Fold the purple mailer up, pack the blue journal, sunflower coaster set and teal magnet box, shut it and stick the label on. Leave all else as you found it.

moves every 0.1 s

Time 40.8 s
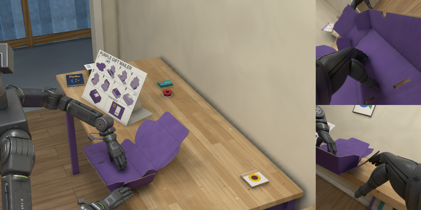C529 R458816621525571566568438541081t513487602i517590603m503592604r490593601l476590584e385786527 L449828688506600503448500585076t510505604i516415605m501418604r490416602l477417589e372767739

R487463547486496510500e497542549
R489470551483494509500i501502499e521536550
R490475552481492508500e541529549
R493476544481490507500e553517540
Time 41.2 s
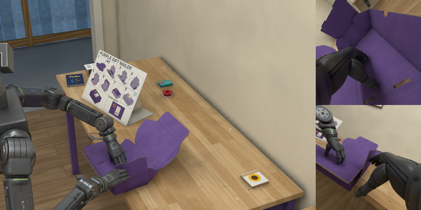C529 R454806635515583554570453553081t513487602i517591603m503592604r490593601l476590584e387798542 L449828688506600503448500585076t510505604i516415605m501418604r490416602l477417589e372767739

R496476532481488505500i501502500e559504530
R500475521482487503500
R502475514483485501500
R505474510484483499500e561475506
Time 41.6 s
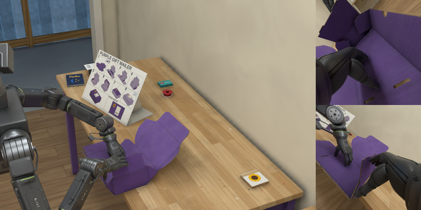C529 R453799643505592539564467569081t513487602i517593603m503592604r490593601l476590584e404799551 L449828688506600503448500585076t510505604i516415605m501418604r490416602l477417589e372767739

R507473507484481497500i502500500e562465500
R511471505486480494500i502499500e562455494
R513472502487480493500i501499500e556452492
R511479500491485494500i499499500e539462493
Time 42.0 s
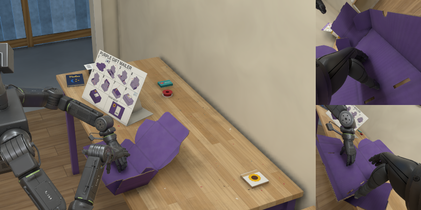C529 R455790645504597524547476585081t513487602i519592603m503592604r490593601l476590584e423787551 L449828688506600503448500585076t510505605i516415605m501418604r490416602l477417589e372767739

R507487499495491497500e522476495
R503494500
hold
hold
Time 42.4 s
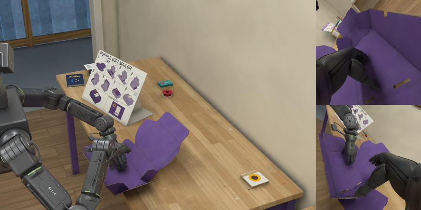C529 R457787645505598520539479590081t513487602i518591603m503592604r490593601l476590584e428781550 L449828688506600503448500585076t510505605i516415605m501418604r490416602l477417589e372767739

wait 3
R501501500
R502502501
hold
R501501501
